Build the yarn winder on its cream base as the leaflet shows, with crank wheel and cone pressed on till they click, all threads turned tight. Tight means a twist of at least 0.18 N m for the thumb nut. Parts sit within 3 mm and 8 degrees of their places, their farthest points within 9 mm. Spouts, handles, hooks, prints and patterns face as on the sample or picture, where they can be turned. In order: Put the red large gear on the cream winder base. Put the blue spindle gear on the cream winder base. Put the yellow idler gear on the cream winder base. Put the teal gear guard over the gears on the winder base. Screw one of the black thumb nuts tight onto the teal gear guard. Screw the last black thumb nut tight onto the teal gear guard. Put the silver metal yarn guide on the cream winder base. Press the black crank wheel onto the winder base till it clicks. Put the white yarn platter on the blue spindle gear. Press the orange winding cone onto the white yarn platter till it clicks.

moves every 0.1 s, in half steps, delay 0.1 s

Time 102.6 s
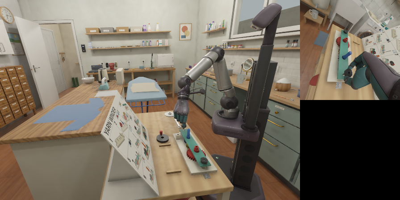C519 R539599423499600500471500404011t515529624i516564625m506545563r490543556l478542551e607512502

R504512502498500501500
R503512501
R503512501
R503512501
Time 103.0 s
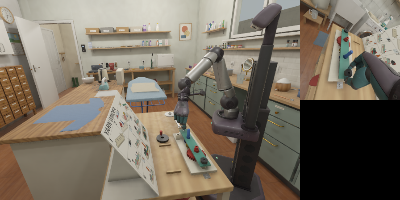C519 R539601424499600499471499404011t515529624i516564625m506545563r490543556l478542551e606512502

R503512501
R503512501
R503510501
R503508501
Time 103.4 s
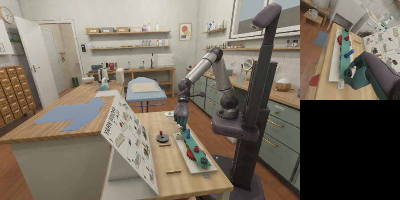C519 R539603424499600499471499404011t515529624i516564625m506545563r490543556l478542551e605513503

R503498501
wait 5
R503502501
R503504501500506500500
R503506501500536500500
R503506501500570500500
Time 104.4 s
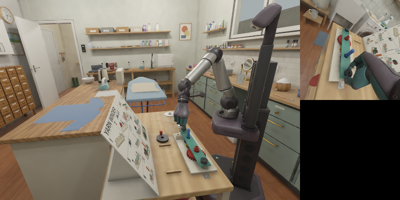C519 R539603424499600499470499404011t515528624i516564625m506545563r490543556l478542551e605513503

R503504501500588500500
R504504502498590501500
R504502502498584501500
R504502502498578501500
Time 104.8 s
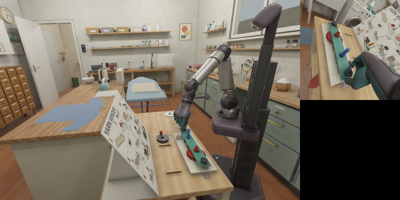C519 R539604423499600500437500422011t514529624i516564625m506545563r490543556l478542551e615509494

R503502501498576501500
R504502502498576501500
R504502502498578501500
R504504502498588501500
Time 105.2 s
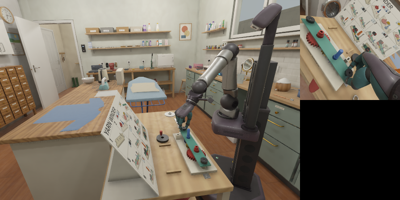C519 R539604423500600500411499454011t513529624i516565626m506545563r490543556l478542551e622508488

R501502502498602501500t504514496
R501502502501614502500
R501502502501622502500
R503502501501600502500
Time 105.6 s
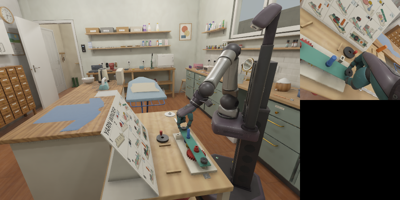C519 R539604424500600499400500502010t515530624i516565626m506545563r490543556l478542551e621509482

R503502501501566502500
hold
hold
hold
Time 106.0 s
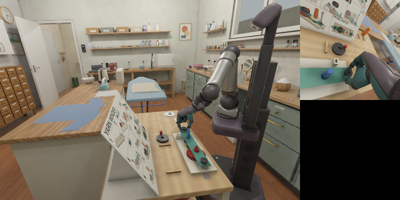C519 R539604424499600499409499542011t515529624i516565626m506545563r490543556l478542551e616511475

hold
R526500508501496497500t501513497i502484495
R543498519501492497500t501506499i501493498
R536498539501488497500t499499500i500499500
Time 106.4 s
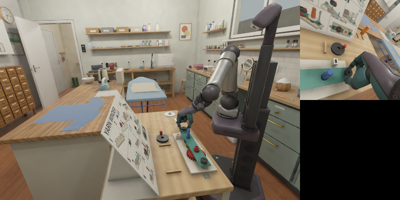C519 R539603424499600500411499545010t516530624i516566626m506545563r490543556l478542551e616511475

R514498552501486497500t498494500i501500499
R474498536499486498500
R445498509500486500500i500504500m500499503r500498502l500499502
R440498465500486500500t499498501m500500506r500499504l501497503
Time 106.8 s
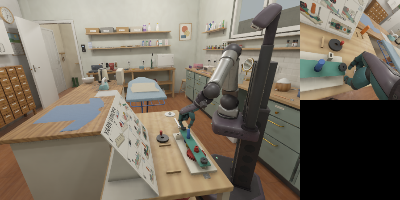C519 R542603430500600500408500539013t516528623i516567625m506545563r490543556l478542551e621509480

R452500433500486500500t500498501i499501500m500500506r500498507l501498505
R481498416500486500500m500500506l500499503
R509498416498486501500m500499504r500499505l500500502
R538500450498486501500t513512500m500499503r500500502l500500502
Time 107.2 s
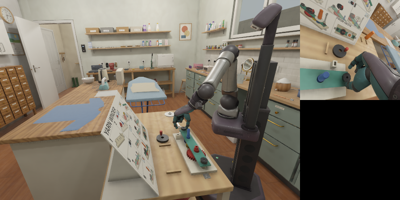C519 R535603423501600500405501531026t505515624i515569625m506544569r490541562l478539556e615511476

R559500494498486501500t504506499r500500502
R560498544498486501500t500501500m500500502
R544498576500486500500r500500501l501500502
R512498588500486500500r500500501
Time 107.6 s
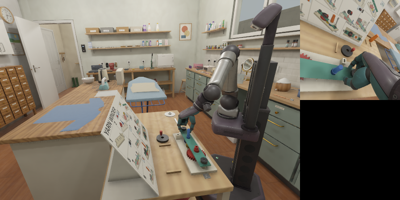C519 R541603418500600500403500524015t517526624i515569625m507543572r490541565l478539557e617510477

R484502588502490499500i499493499
R461500548500488500500i499488499
R444500500500488500500i499496500
R450500453502486499500i499500500m500500501
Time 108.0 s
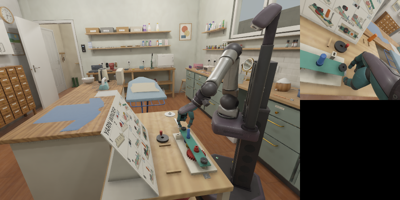C519 R541603430500600499401500517016t515525625i516569625m507544574r490541566l479539559e623508483

R467500424500486500500l500500501
R500498417500486500500
R528498421498486501500
R548498458499486503500t512512499
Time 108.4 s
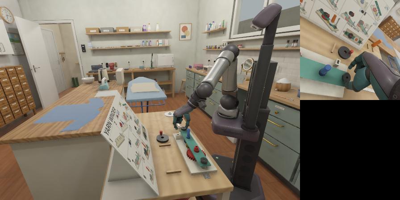C519 R535603422501600500400501510026t506515624i515569625m507543574r490541566l479539560e617510479

R560498507501486502500t504506499
R550496554498486501500t500501500
R527496582498486501500
R493500587500486500500
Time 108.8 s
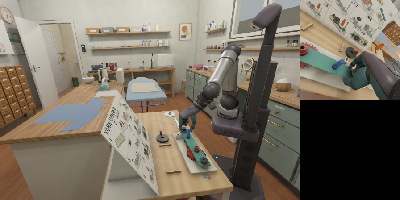C519 R542603419500600500400500502015t516526624i515569625m507543574r490541566l478539560e621509481

R465502583502488499500
R453500539500488500500i500488499
R445498488500488500500i500496500
R461500444500486500500i500499500
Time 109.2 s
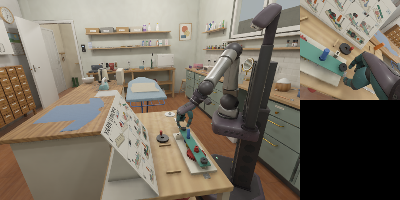C519 R541603430500600500400500495017t515525624i515570625m507544574r490541566l478539560e625508486

R485500418500486500500
R519498417500486500500
R546498427498486501500t509505500
R557498467498486501500t514512500
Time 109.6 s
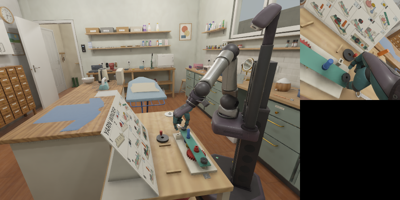C519 R535603422501600501401501487026t504515624i515568625m507544574r490541566l478539560e618509482

R557500518500488500500t506507499
R535498565500486500500t501501500
R507498588500486500500t498499500
R474498582500486500500
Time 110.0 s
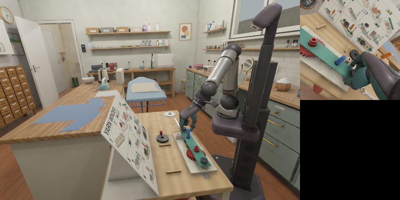C519 R543603420500600500402500480014t517526624i515568625m507544574r490541566l478539560e623508484

R448502574502488499500
R445500529500488500500i499488498
R450500478500488500500i500496499
R474498436500486500500i500499500
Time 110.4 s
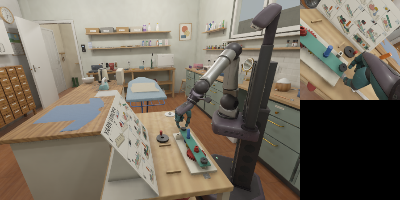C519 R538603430500600500404501472016t515525624i515569625m507544574r490541566l478539560e625508487

R505500416500486500500
R538498422498486501500i500501500
R562498439498486501500t508504500
R564498479498486501500t514511500
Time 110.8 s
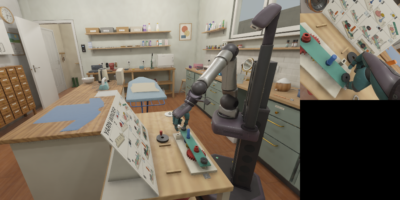C519 R536603421501600501406501465026t504515624i515568625m507544574r490541566l478539560e619509484

R550498531500488500500t506507499
R521496571498486501500t501502500
R487498586498486501500t498500500
R455500574500486500500
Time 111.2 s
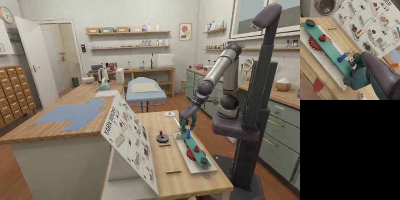C519 R544603421500600500409500458015t517526624i515569625m507544574r490541566l478539560e625508487

R435502559502488499500
R441502513502488499500i499489499
R457498465500486500500
R490498432500486500500i500499500
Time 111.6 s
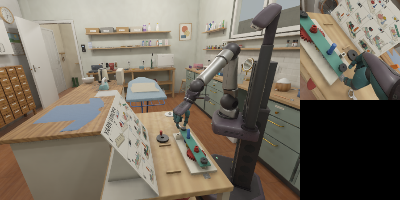C519 R537603430500600500412500452016t515525624i515570625m507544574r490541566l478539560e623508489

R525498420498486501500
R556498433498486501500
R575498454498486501500t509504500
R566498494498486501500t515511500
